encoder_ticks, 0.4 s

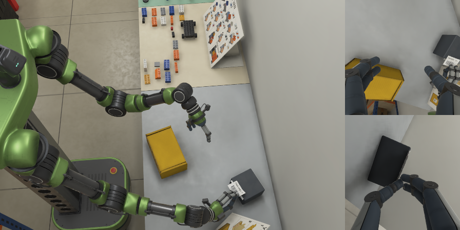R joints 15 28 61 28 -45 -74, 816 -269 887, 83 55 -10, -18 43 88, 0, tips 0 -6 144, 12 5 146, -12 6 146. L joints -11 31 91 34 -77 145, 686 14 976, 14 -22 -97, 59 -76 26, 95, tips 0 56 145, 12 -55 146, -12 -55 147. Torso joints 589. Base. Camera 544 -686 2419, 1 49 -87, 100 -7 -3
2215,2368,2741,2363,1531,1202,0,0,-6,144,12,5,146,-12,6,146,1922,2400,3080,2438,1169,3702,95,0,56,145,12,-55,146,-12,-55,147,589,0,0,2048

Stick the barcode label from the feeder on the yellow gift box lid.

2196,2331,2840,2275,1537,1224,0,0,18,129,12,-14,135,-12,-13,135,1922,2398,3084,2437,1167,3704,95,0,56,145,12,-56,146,-12,-55,146,590,0,0,2048
